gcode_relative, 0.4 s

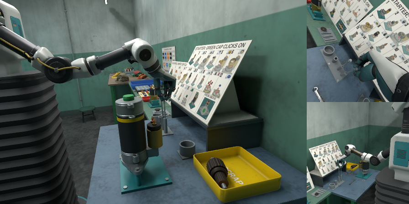R 653 -205 170, 0 0 -100, 87 50 0, 3, tips 15 38 124, 24 57 126, 6 55 124, -10 40 65, -21 39 58. Base. Camera 461 -973 361, 18 95 -25, 98 -20 -7

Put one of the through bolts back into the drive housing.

G91 G1 X0.5 Y0.8 Z19.4 A0.0 B0.0 C0.0 S0.0
M100 (thumb) -0.6 -0.9 1.4
M100 (index) -1.0 -2.3 -1.0
M100 (ring) 0.1 -0.1 -2.8
M100 (little) 1.0 1.1 -2.1
